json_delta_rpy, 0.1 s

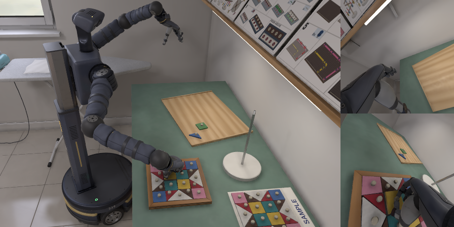R 183 -705 849, 4 2 -100, 89 46 5, 3, tips 18 34 106, 18 58 108, 7 45 63, -11 43 56, -22 42 51. L 538 -91 1218, 0 0 -100, -100 0 0, 96, tips 15 12 123, 21 -106 124, 4 -106 125, -13 -107 122, -28 -104 102. Base. Camera -251 -1422 1740, 42 72 -56, 87 -49 2

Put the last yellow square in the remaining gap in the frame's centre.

{"right": {"position": {"x": 0.1, "y": 0.0, "z": -2.8}, "grip": 0.00}}
